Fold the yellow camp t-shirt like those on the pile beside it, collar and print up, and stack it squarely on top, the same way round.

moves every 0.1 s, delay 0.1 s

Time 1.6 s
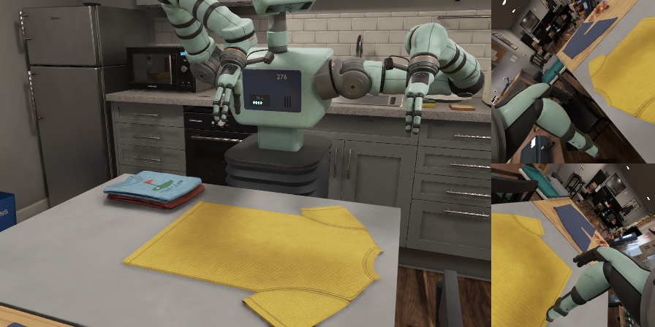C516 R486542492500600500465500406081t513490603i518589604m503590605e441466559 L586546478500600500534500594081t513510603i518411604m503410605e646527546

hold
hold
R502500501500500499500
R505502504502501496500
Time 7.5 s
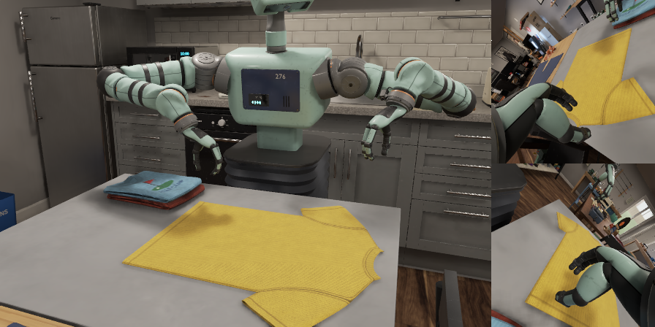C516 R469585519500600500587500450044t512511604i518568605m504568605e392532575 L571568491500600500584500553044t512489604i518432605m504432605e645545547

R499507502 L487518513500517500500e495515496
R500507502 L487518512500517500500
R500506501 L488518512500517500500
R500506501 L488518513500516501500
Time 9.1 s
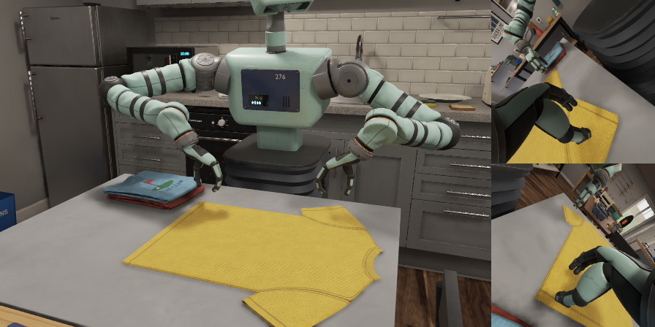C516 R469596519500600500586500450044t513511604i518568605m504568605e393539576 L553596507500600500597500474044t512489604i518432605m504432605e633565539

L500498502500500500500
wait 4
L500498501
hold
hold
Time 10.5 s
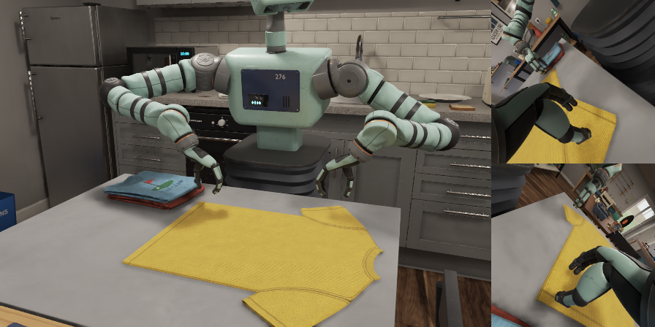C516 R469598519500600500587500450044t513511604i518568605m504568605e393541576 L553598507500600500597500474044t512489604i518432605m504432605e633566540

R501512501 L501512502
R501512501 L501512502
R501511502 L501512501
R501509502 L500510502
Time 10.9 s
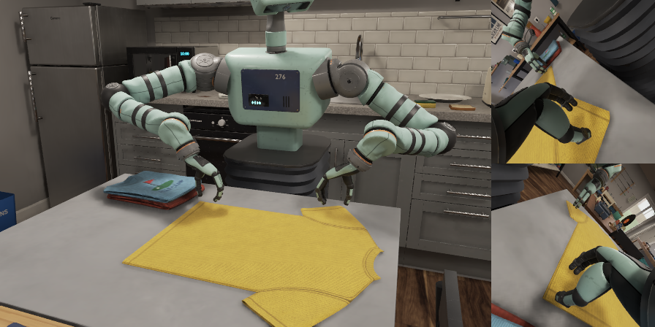C516 R469604519500600500587500450044t513511604i518568605m504568605e394545576 L554604508500600500597500474044t512489604i518432605m504432605e632569543

R501506502 L500506502e496507503
R500502501 Le497505501
hold
hold
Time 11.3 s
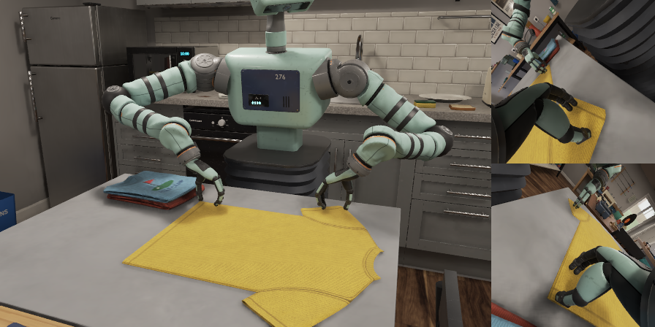C516 R470606519500600500587500450044t513511604i518568605m504568605e395546576 L554606508500600500597500474044t512489604i518432605m504432605e632571544

hold
R500499501 L500499501
R500500501 L500500501
L500501501
L500501501
R500499501 L500501501
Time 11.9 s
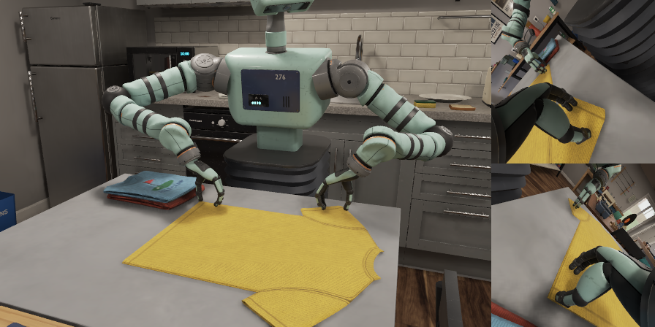C516 R470606519500600500586500450044t513511604i518568605m504568605e395546576 L554606508500600500597500474044t512489604i518432605m504432605e632571545

R500500501 L500501501
L500501501
L500501501
R500499501 L500501501
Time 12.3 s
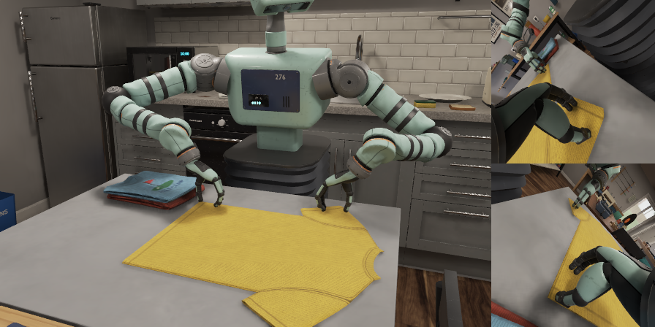C516 R470607519500600500586500450044t513511604i518568605m504568605e395546576 L554608508500600500597500474044t512489604i518432605m504432605e631572545

L500501501
R500500501 L500501501
hold
R501499501
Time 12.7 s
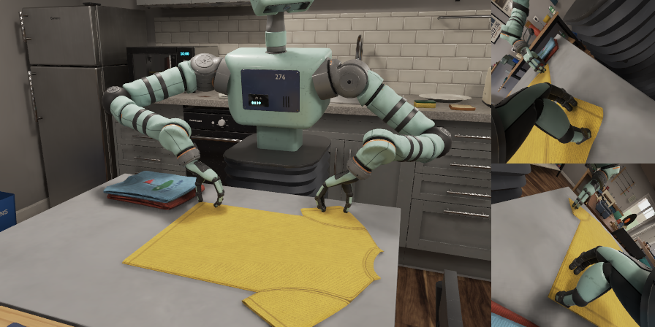C516 R469607519500600500587500450044t513511604i518568605m504568605e395547576 L554608508500600500597500474044t512489604i518432605m504432605e631572545

hold
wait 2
R500500501 L501502501
hold
hold
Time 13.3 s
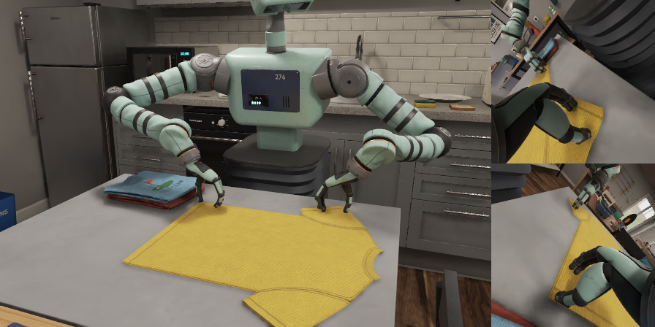C516 R470607519500600500587500450044t513511604i518568605m504568605e395547576 L554608508500600500597500474044t512489604i518432605m503432605e631572545

R500500500 L500501500i500500501
hold
R500500501 Lt501500501
R500500501 L501502501
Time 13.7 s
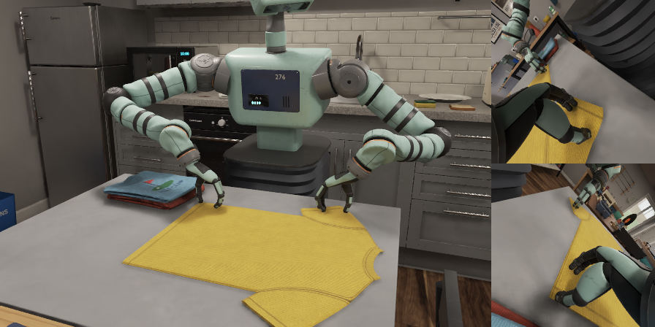C516 R470608519500600500587500450044t513511604i518568605m503568605e395547576 L554608508499600500597501474044t513489605i518432606m504432605e631572545

hold
Lt501500500
Li500500499
Rt500499500
Rm500499500
R501500500t500505500i500495500m500495500 L500502501t500495500i500505500m500505500
R502501500 L499502501
R502501499i500495500m500495500
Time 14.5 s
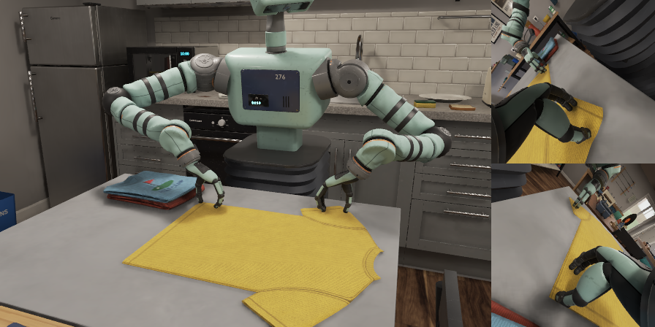C516 R470608519500600500587500450041t512512604i518566605m504566605e395547575 L554608508500600500597500474042t512488605i518434605m503434605e631572545

R502501499t500504500i500495500m500495500 L499502501t500495500i500505500m500505500
R502501499t500504500i500495500m500495500 L498501501i500505500m500505500
R502501499i500495500m500495500 L498502501t501495499i500505500
R502501499t501505500i500495500m500495500 L498502501t501495499i500505500m500505500
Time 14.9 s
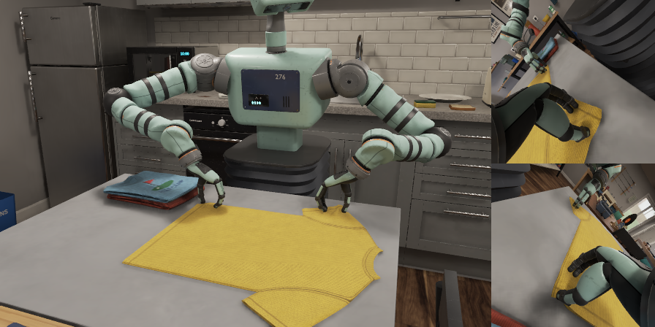C516 R471608519500600500587500450033t512515604i518560605m503561605e396548574 L553608508500600499597500474034t512486605i518439605m504439605e631572544

Ri500495500m500495500 Lt501494500i500505500m500504500
R502501499t501505500i500495500m500495500 L499501502t500496500i500505500m500504500
Rt500505500i500495500m500495500 L499501502t500496500i500505500m500504500
R502501499t500505500i500495500m500495500 L499502501t500495500i500505500m500504500
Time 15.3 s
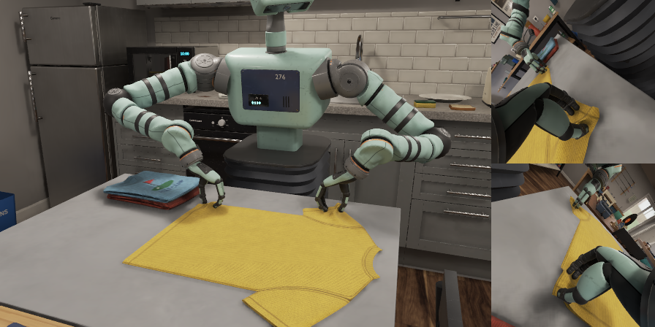C516 R472608518500600500587500450025t512517605i518555605m504555605e396548574 L552608508500600500597500474025t512481605i518444605m503444605e630573544

R502501499t500506500i500495500m500495500 L498502501i500505500m500504500
R502501499t500506500i500494500m500495500 Lt500495500i500505500m500505500
R502502499t501506500i500494500m500495500 L499502501t500495500i500505500m500505500
R502502500t501506500i500494500m500495500 L499502501t500494500i500505500m500505500
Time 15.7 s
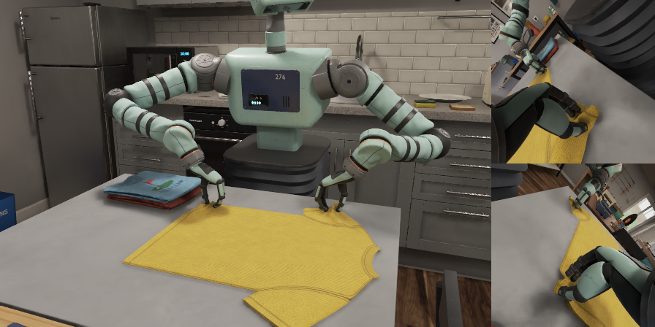C516 R473608518500600500587500450016t512521605i518549606m503550605e397548573 L552608509500600500597500474016t512478605i518449605m503448605e630573544

R502501500t501507500i500494500m500494500 L499502501t500494500i500505500m500505500
Rt500507500i500493499m500494500 L499501501t501494500i500506500m500505500
R501501500t500508499i500493498m500494499 Lt501494500i500506500m500505500
Rt500509499i500494498m500494499 Lt500493500i500506499m500505500
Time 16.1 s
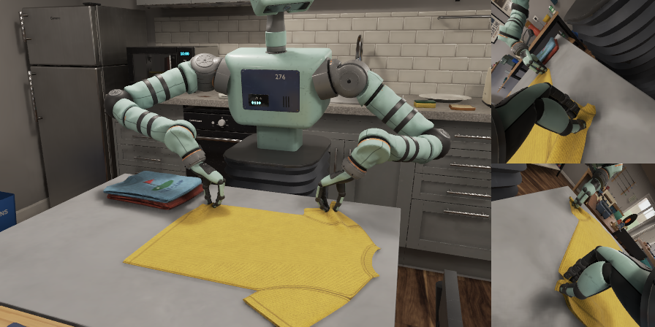C516 R473608517500600500587500450006t512526605i518543606m503544606e397548572 L551608509500600500597500474006t512473605i518455606m503453606e630573544

Rt501509499m500494499 Lt500493499i500507498m500506499
Rt502511497i499495498m500497499 Lt500497499m500506499
Rt503526489i498485493m501492495 Lm500507499
Rt506538480i496477487m501488492 Lt502481494i499510496m501505497
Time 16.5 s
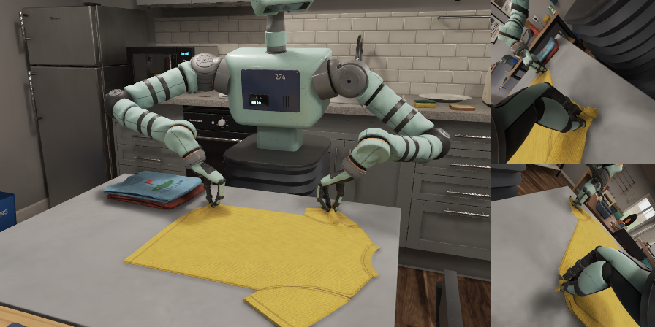C516 R473608517500600500587500450001t512528606i518542605m503541606e397548572 L551608509500600499597500474003t512473606i518458605m503457606e630573544

Rt506540478i496474485m501486492 Lt504468486i497518491m501509494
Ri497475485 Lt506458477i496524485m501512492
Rt506539477
Rt507540477i496476485m501485491 L500502501
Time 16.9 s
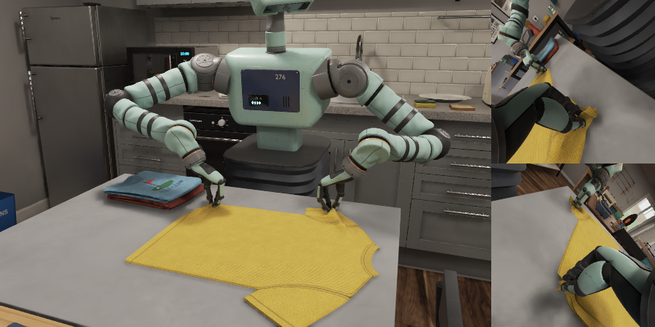C516 R474608517500600500587500450000t511528605i518539605m504541606e397548572 L551608509500600499597500474001t513471605i518458605m504458605e630573544

Li496526484
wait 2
Rt507541477
R499500500501500500500 L500498501501500500500
R499497500502500500500 L500492500
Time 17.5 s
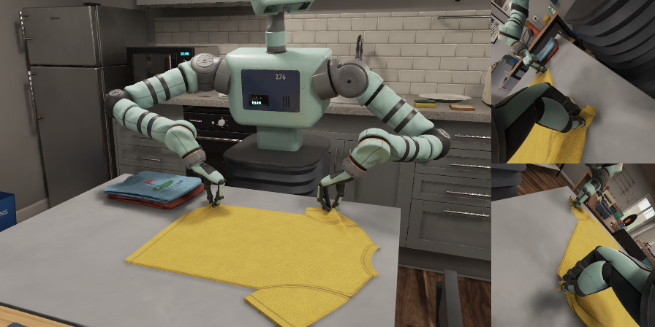C516 R474608517500600500587500450000t511528605i518539605m503541606e397548572 L551608509500600500597500474000t513470605i518458606m505457606e630573543

R499494500503500499500 L499487499501500499500
R500491499 L499483498501500499500
R499490499502500499500 L498481497501500500500
R499490499503500499500 L498480496501500500500
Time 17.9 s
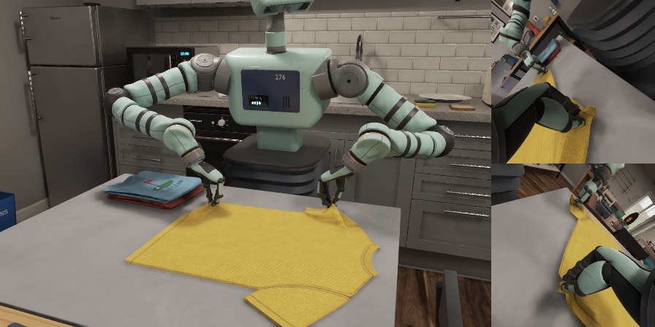C516 R473605516501600504587501450000t511528605i518539605m503541606e397546571 L551602508501600501597499474000t513470605i518458606m505457606e631568539

R498490497503500499500 L497480494501500500500
R498490495503500499500 L496480491501500500500
R497490495504500499500 L495480488501500500500e494491482
R497490494504500498500 L495480486e492491482
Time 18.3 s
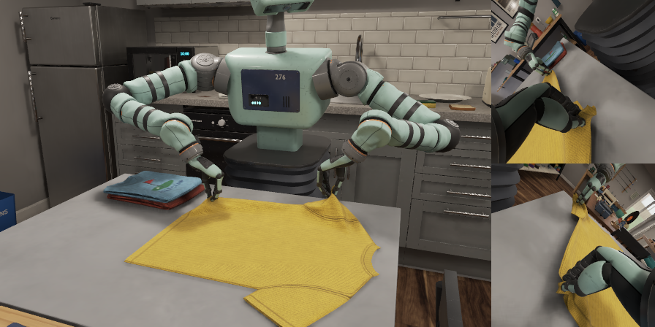C516 R473601515503600509587502450000t511528605i518539605m503542606e397543569 L549594504501600503597500474000t513470605i518458606m505457606e630563531

R497490493504500498500 L494480485501500499500e491491480
R497490492504501499500 L493481483
R496491491503500499500 L492483480501500500500
R496492490503500498500 L491484478
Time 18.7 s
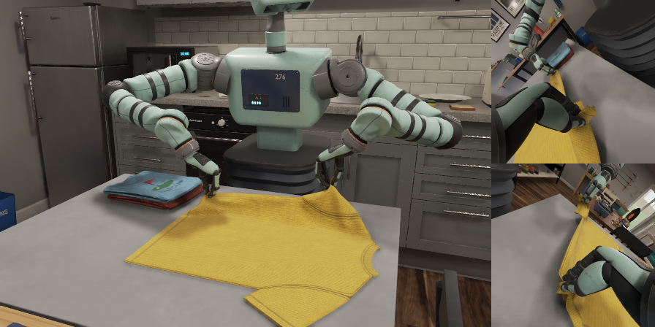C516 R471597511505599515586503450000t511528605i518539605m503542606e399541566 L547586496502600504596499474000t513470605i518458606m505457606e626558522

R495492489504500498500 L491486476501500500500
R495493488504500499500 L490488475
R495494488504500499500 L490490474500500499500
R495495488504500498500 L490492473500500499500
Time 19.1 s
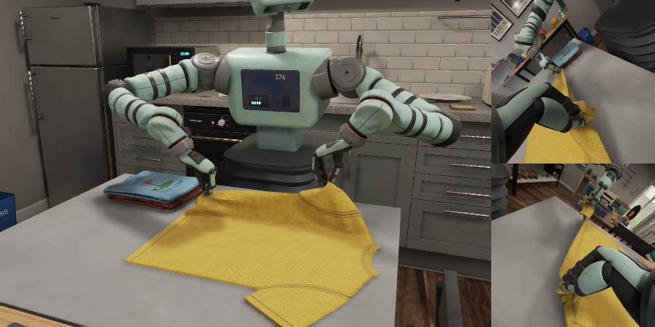C516 R470595506507597521587504450000t511528605i518539605m503541606e401540563 L542580485502600507596500474000t513470605i518458606m505457606e619555513

R496497491503500499500 L491495480
R498498496 L496497491500500500500
hold
hold
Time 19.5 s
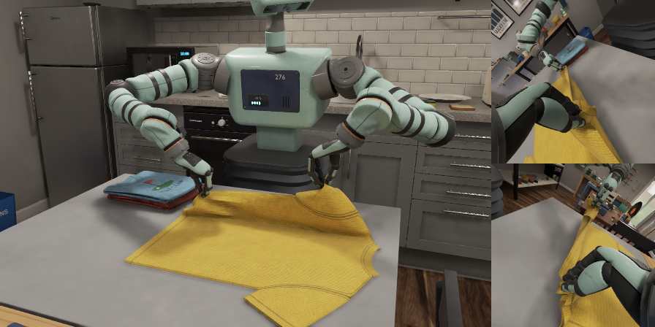C516 R468594502509596525587505451000t511528605i518539605m503541606e402540561 L540579477503600508596499473000t513470605i518458606m505457606e615554510

R500499502
hold
hold
R499500501
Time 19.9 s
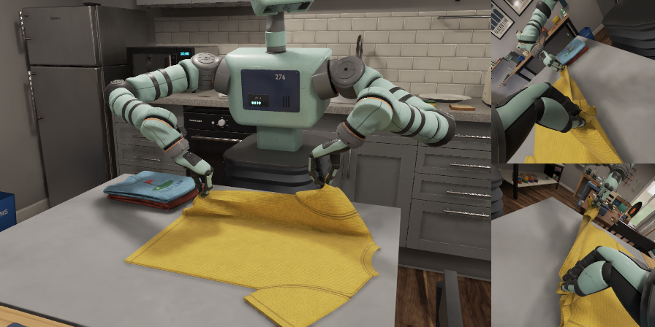C516 R468594502508597525587505450000t511528605i518539605m503541606e402540561 L540579477503600507596499473000t513470605i518458606m505457606e615554510

hold
hold
hold
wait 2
R498497496502500498500 L495497489501499500500
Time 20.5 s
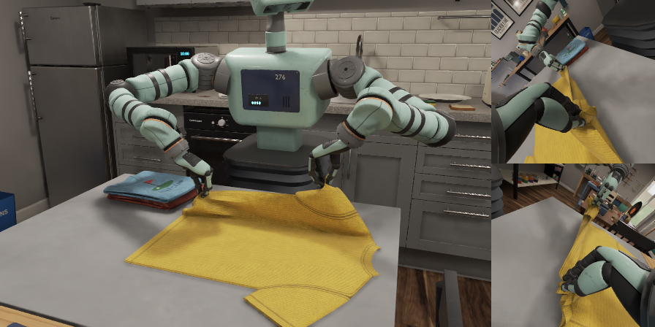C516 R468594502508597525587505450000t511528605i518539605m503542606e402540561 L540579477503600507596499473000t513470605i518458606m505457606e615554510

R496496490505500497500 L491496477
R495498487506500497500 L490500473502500499500
R495500487506500498500 L489504474502500499500e472502486
R495502489505500498500 L490506475502500499500
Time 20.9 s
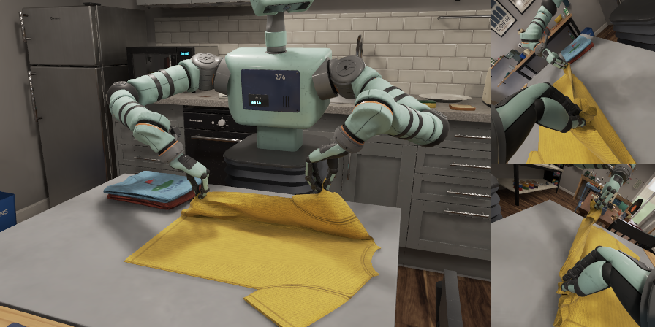C516 R466594497512594533587506451000t511528605i518539605m503541606e406541556 L536580466504599511597499474000t513470605i518458606m505457606e605553503

R495503490505500498500 L491508477502499499500
R496504491506501498500 L492511479501499499500
R496505491506501498500 L493513481501500499500
R496506492505500498500 L493514483502500499500
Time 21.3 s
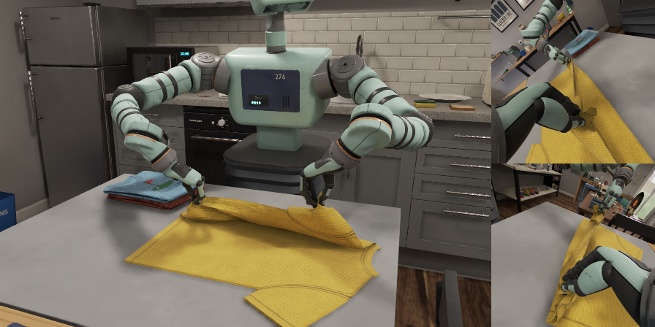C516 R464596493516590541587507451000t511528605i518539605m503541606e412543552 L532585456505599515597499474000t513470605i518458606m505457606e594553499

R497506493505500498500 L493515484502500499500
R498507494505500498500 L494516487501500499500
R498507496505500498500 L496516490501500499500
R498506497506500499500 L497515493502500499500
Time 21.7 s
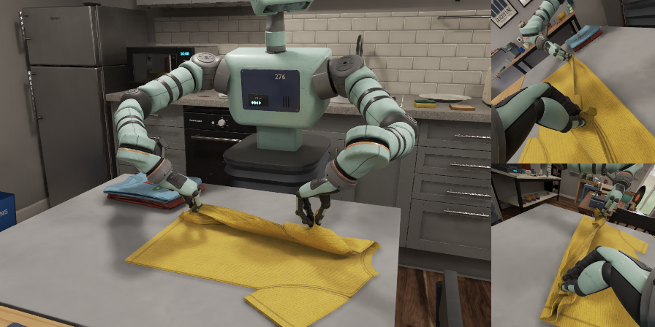C516 R463600489519585549587508452000t511528605i518539605m503541606e418546547 L530593449506598519596499474000t513470605i518458606m505457606e584553496

R498507497506500499500 L497515494502500498500
R499507498505500498500e523511490 L498516495502499498500
R499507500505500498500e523513490 L498515497502499499500
R499506501506500498500 L499514500502500499500
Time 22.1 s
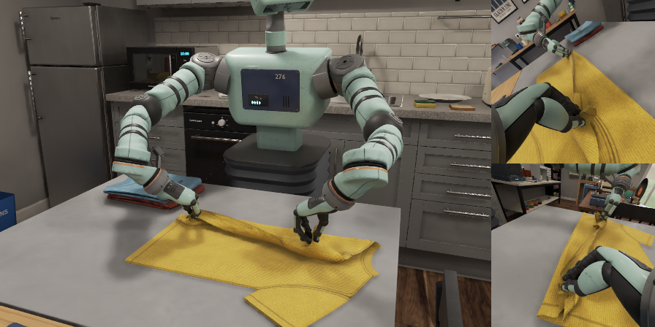C516 R463603488521580556588510453000t511528605i518539605m503541606e427550543 L529601447508597523597498474000t513470605i518458606m505457606e575553495

R500505501505500498500 L500511501
R501502502503500499500 L500505501500500499500
R501500503 L500501502
hold
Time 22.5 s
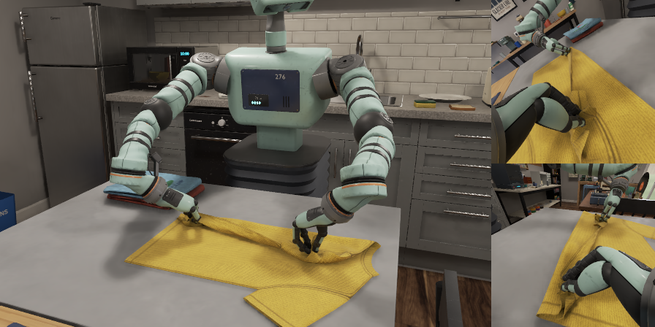C516 R463605488523576560588511453000t511529605i518539605m503541606e433551541 L529604446509597524597498474000t513470605i518458606m505457606e571552495

hold
hold
hold
L501497503
hold
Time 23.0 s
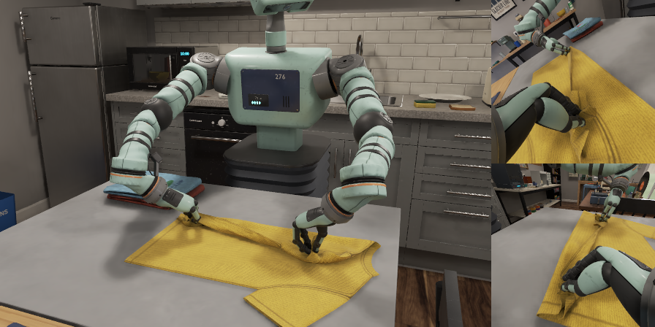C516 R463605488523576560588511453000t511529605i518539605m503541606e433551541 L529604446509597524596498474000t513470605i518458606m505457606e571552495

L500497503
hold
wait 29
R500497503e498503499 L500497503e500503498
Re492506500 Le504508497
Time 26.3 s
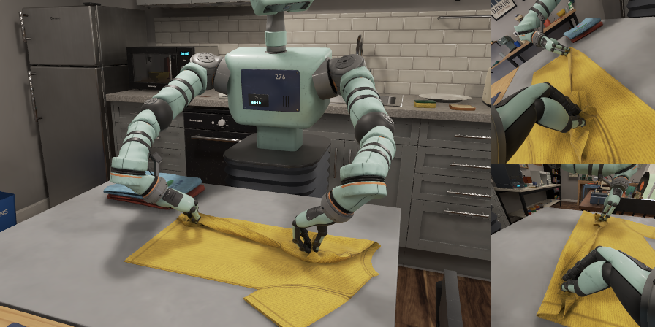C516 R463605488523576560588511453000t511529605i518540605m503541606e432551541 L529604447509597524597498474000t513470605i518458606m505457606e572553495

R500498502e489508500 Le506511496
Re487509500 L501497501e507512495
R500497502e485511500 Le508514494
Re484512499 L500496502e509516494
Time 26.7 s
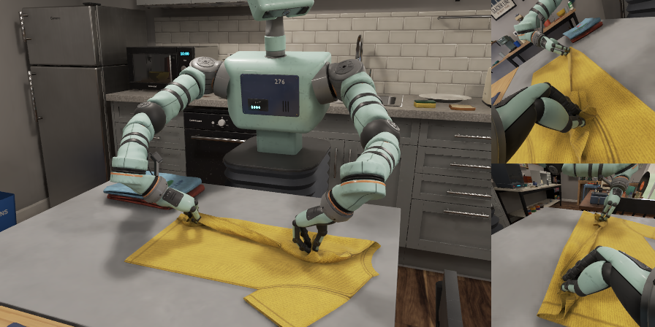C516 R463605488523577560588511453000t511529605i518540605m503541606e424555542 L529604447509597524597497474000t513470605i518458606m505457606e577559493

R500497502e484513498 Le509517493
Re484514498 Le509517492
Re485514497 Le508517491
Re486514496 Le507516490
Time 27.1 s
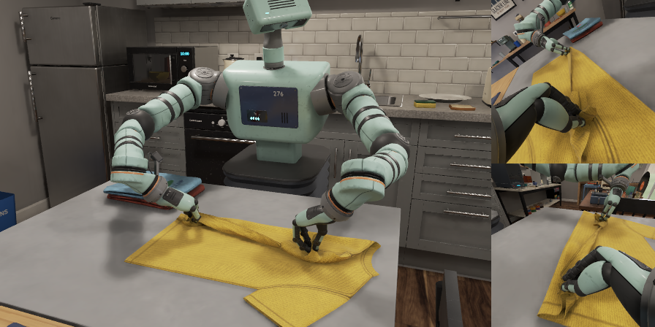C516 R463605488522577560588511453000t511529605i518540605m503541606e416561542 L529604447509597524597497474000t513470605i518458606m505457606e583567491

Re487514496 Le507515490
Re488514495 Le506515490
Re489514495 Le505515490
Re489514494 Le504515490
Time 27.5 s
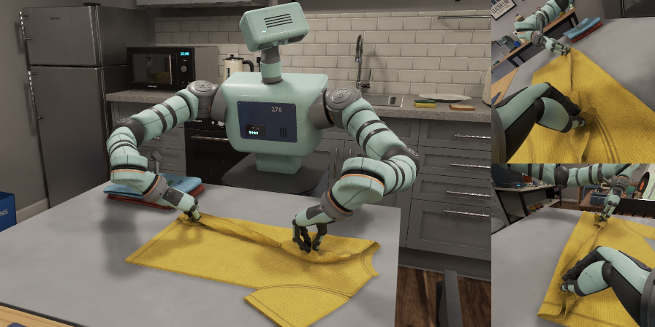C516 R463604488523577560588511453000t511529605i518540605m503541606e409567541 L529604447509597524597497474000t513470605i518458606m505457606e587574487

Re490515494 Le504514489
Re490515493 Le504514489
R500499502e491515493 L500498501e503515489
Re493514493 L501499501e502513490
